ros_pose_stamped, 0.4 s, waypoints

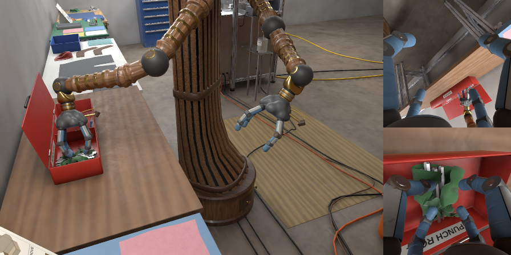R -275 -851 904, 32 -29 -90, -1 -95 30, 68, tips 0 -44 179, 44 0 179, 0 44 179, -45 0 179. L 406 -547 990, -44 -39 -81, 70 -72 -2, 160, tips 0 89 179, 90 0 179, 0 -90 179, -90 0 179. Base. Camera 643 -1505 1599, -41 76 -51, 89 46 -3
right_pose: {position: {x: -0.2746, y: -0.8514, z: 0.9045}, orientation: {x: 0.975, y: 0.022, z: 0.160, w: 0.152}}
right_gripper: {position: 0.0678}
right_thumb: {thumb_x: 0.0000, thumb_y: -0.0439, thumb_z: 0.1788}
right_index: {index_x: 0.0440, index_y: 0.0000, index_z: 0.1791}
right_middle: {middle_x: -0.0002, middle_y: 0.0435, middle_z: 0.1788}
right_ring: {ring_x: -0.0447, ring_y: 0.0004, ring_z: 0.1788}
left_pose: {position: {x: 0.4065, y: -0.5469, z: 0.9903}, orientation: {x: 0.880, y: 0.360, z: -0.291, w: 0.105}}
left_gripper: {position: 0.1597}
left_thumb: {thumb_x: 0.0000, thumb_y: 0.0894, thumb_z: 0.1785}
left_index: {index_x: 0.0896, index_y: 0.0001, index_z: 0.1789}
left_middle: {middle_x: 0.0000, middle_y: -0.0899, middle_z: 0.1787}
left_ring: {ring_x: -0.0901, ring_y: 0.0000, ring_z: 0.1791}
base: {forward: 0.0000, left: 0.0000, turn_left: 0.000}

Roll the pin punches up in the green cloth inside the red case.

right_pose: {position: {x: -0.2665, y: -0.8597, z: 0.9033}, orientation: {x: 0.979, y: 0.022, z: 0.147, w: 0.139}}
right_gripper: {position: 0.0681}
right_thumb: {thumb_x: 0.0000, thumb_y: -0.0439, thumb_z: 0.1787}
right_index: {index_x: 0.0437, index_y: 0.0000, index_z: 0.1792}
right_middle: {middle_x: -0.0002, middle_y: 0.0438, middle_z: 0.1789}
right_ring: {ring_x: -0.0440, ring_y: 0.0000, ring_z: 0.1790}
left_pose: {position: {x: 0.4064, y: -0.5468, z: 0.9904}, orientation: {x: 0.880, y: 0.360, z: -0.291, w: 0.106}}
left_gripper: {position: 0.1595}
left_thumb: {thumb_x: 0.0000, thumb_y: 0.0896, thumb_z: 0.1785}
left_index: {index_x: 0.0902, index_y: 0.0001, index_z: 0.1784}
left_middle: {middle_x: 0.0000, middle_y: -0.0894, middle_z: 0.1785}
left_ring: {ring_x: -0.0902, ring_y: 0.0000, ring_z: 0.1785}
base: {forward: -0.0001, left: 0.0000, turn_left: 0.000}
